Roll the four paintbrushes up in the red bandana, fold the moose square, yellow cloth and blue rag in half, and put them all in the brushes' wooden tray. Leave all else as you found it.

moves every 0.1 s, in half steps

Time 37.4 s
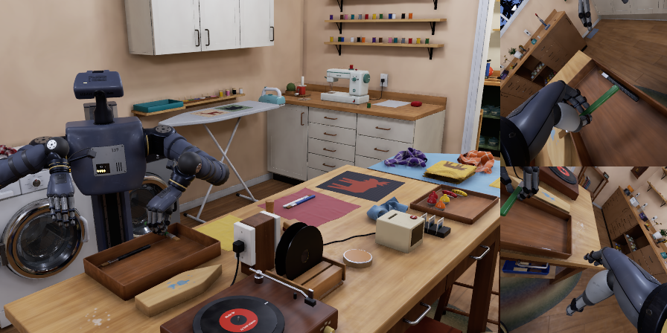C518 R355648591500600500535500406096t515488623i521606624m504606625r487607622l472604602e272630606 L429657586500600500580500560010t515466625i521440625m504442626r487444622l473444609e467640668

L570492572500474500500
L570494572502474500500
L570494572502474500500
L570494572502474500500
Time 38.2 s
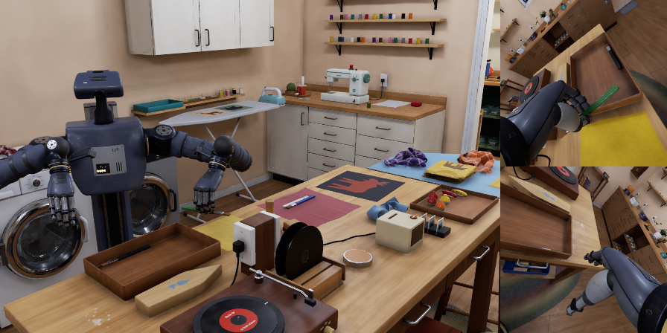C518 R355648591500600500535500406096t515488623i521606624m504606625r487607622l472604602e272630606 L460654618500600499549501587010t515466625i521440625m504442626r487444622l473444609e487639709

L570496572502474500500
L570496572500474500500t499491498i499505499
L570498572500474500500
L570498572502472500500
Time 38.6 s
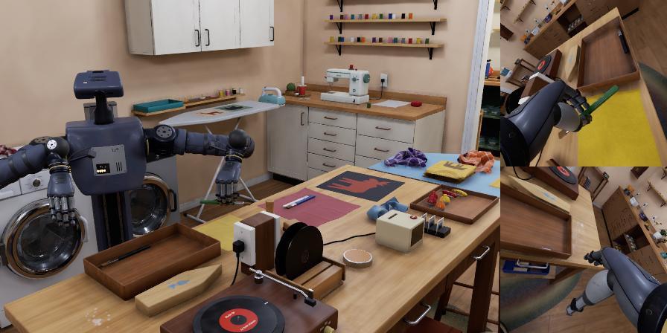C518 R355648591500600500535500406096t515488623i521606624m504606625r487607622l472604602e272630606 L476654635500600500530501595010t515466625i521440626m504442626r487444622l473444609e489631732

L570496572502472500500
L570498572500474500500
L572498572500474498500e471426585
L572498572500472498500e466434570
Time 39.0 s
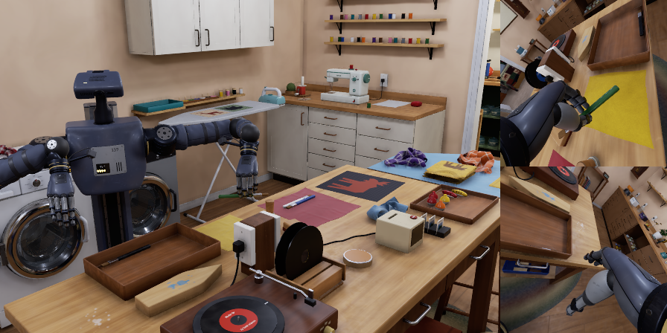C518 R355648591500600500535500406096t515488623i521606624m504606625r487607622l472604602e272630606 L490653649500600500512500599010t515466625i521440626m504442626r487444622l473444609e484615752

L572498570500472500500
L570500570502472500500
L570500570500472500500
L572500572500472500500
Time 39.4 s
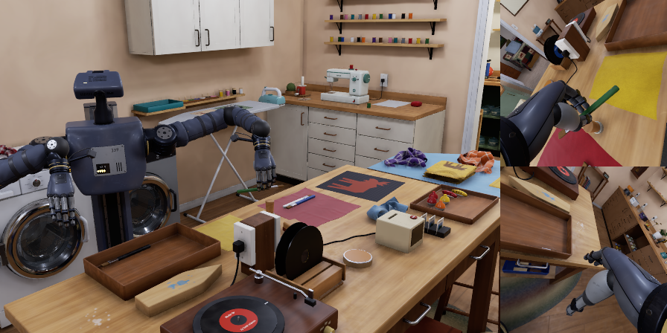C518 R355648591500600500535500406096t515488623i521606624m504606625r487607622l472604602e272630606 L508653667500600500488500599010t515466625i521440626m504442626r487444622l473444609e476604764

L572504570500472500500
L572508568500472500500
L575512566502472498500
L575514566502474498500
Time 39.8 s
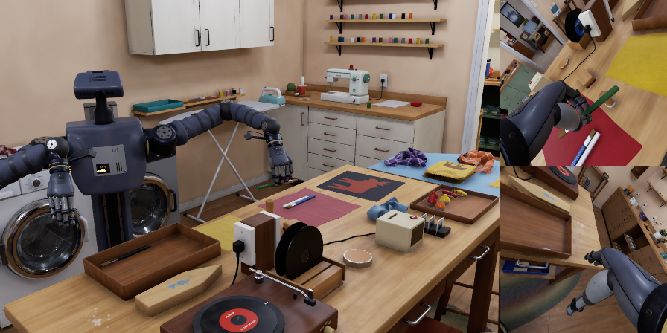C518 R355648591500600500535500406096t515488623i521606624m504606625r487607622l472604602e272630606 L524655682500600500467500594010t515466625i521440626m504442626r487444622l473444609e471600770

L573520566500474500500
L573524562500472500500
L567530556502474498500
L558538547502478498500
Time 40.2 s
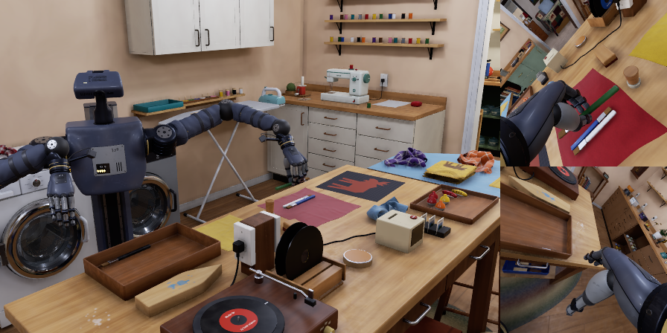C518 R355648592500600500535500406096t515488623i521606624m504606625r487607622l472604602e272630606 L540660696500600500448500586010t515466625i521440626m504442626r487444622l473444609e471601770

L542548534500482500500
L527552521500488500500
L515550511500492498500
L508544504
